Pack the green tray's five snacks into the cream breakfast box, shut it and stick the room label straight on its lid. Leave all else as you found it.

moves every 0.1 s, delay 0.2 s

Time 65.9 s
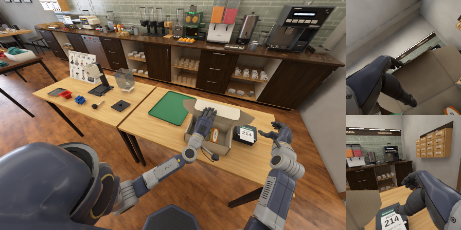C545 R622615342501556583584455529060t515510625i521584625m504584625r488585622l473586609e556632235 L551617355549547573474588461096t515512623i521399626m504394626r487393622l472396602e452633271

L499507508489505507500e492495524
L500506509489504508500i499500500e491492534
L502505510487502510500i499499500
L503504508487501510500i500497499m500506501
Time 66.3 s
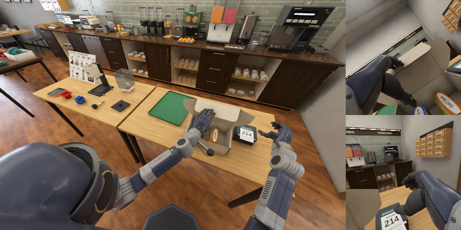C545 R622615342501556583584455529060t515510625i521584625m504584625r488585622l473586609e556632235 L551621358548563561461577450096t515512623i521399626m504389624r487393622l472396602e449632279

L502502503492501506500i500497499m500507501
Li500497499m501508501
Li500496499
Lm500506501
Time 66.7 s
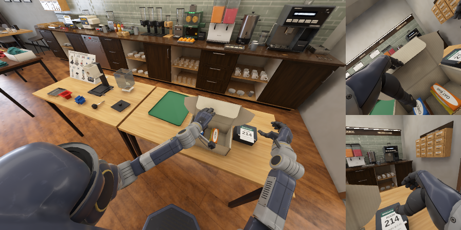C546 R622616342501556583584455529060t515510625i521584625m504584625r488585622l473586609e556632234 L551622360542574552453567443096t515512623i521397625m504391624r487393622l472396602e448628290

L500500500
L500500499t500498501i500505501m499507501r500503500l500502501
L495496489t500490501i500514501m500512500r500511500l501508504
L489490476t500488501i500515501m500513500r500512500l501508504
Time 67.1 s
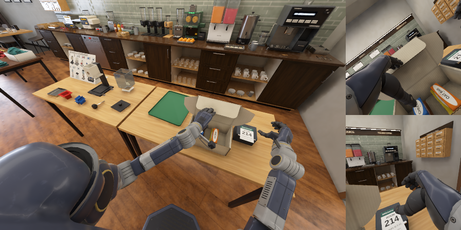C546 R621615342501556583584455529060t515510625i521584625m504584625r488585622l473586609e556632235 L552622360542574552453567443096t515512623i521394624m504395625r487393622l472396602e448628291

L484488474499498499500t500487501i500511500m500512500r500512500
L481489481498497497500i500504500m500505500r500512500l500505502
L476492500497495493500i500504500m500505500r500505500l500510503
L471496521495492489500t500497498i500504500m500505500r500505500
